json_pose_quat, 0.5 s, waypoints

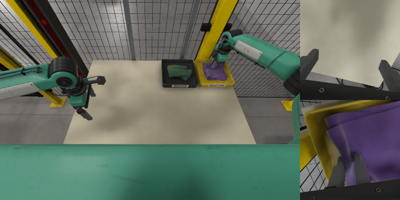R 752 -413 851, 12 1 -99, -99 1 -12, 17. L 394 263 946, -1 1 -100, -99 -11 1, 110. Base. Head 0 58. Camera 123 0 1439, 52 0 -85, 0 -100 0
{"right": {"position": [0.752, -0.413, 0.851], "rotation": [0.047, -0.701, 0.710, -0.039], "gripper": 0.017}, "left": {"position": [0.394, 0.263, 0.946], "rotation": [0.000, 0.745, -0.667, -0.005], "gripper": 0.110}, "base": [0.000, 0.000, 0.000], "head": [0.001, 1.021]}

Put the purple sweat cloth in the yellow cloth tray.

{"right": {"position": [0.756, -0.413, 0.850], "rotation": [0.045, -0.702, 0.710, -0.041], "gripper": 0.026}, "left": {"position": [0.395, 0.264, 0.945], "rotation": [0.004, 0.743, -0.670, -0.006]}, "base": [0.000, -0.001, 0.000]}
